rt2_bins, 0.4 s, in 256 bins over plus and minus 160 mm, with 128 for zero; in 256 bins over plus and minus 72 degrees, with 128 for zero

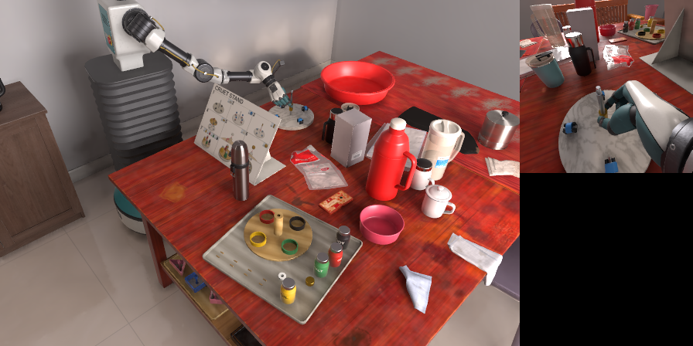R 617 -480 81, 56 -30 -77, -47 -88 0, 5, tips 16 32 124, 16 60 125, 7 45 63, -10 43 56, -22 42 51. Base. Camera -460 -1931 1124, 40 65 -64, 85 -53 0

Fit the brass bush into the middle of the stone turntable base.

0 128 128 110 128 128 128 255 127 128 128 128 128 128 128 128 128 128 128 128 128 128 128 128 128 128
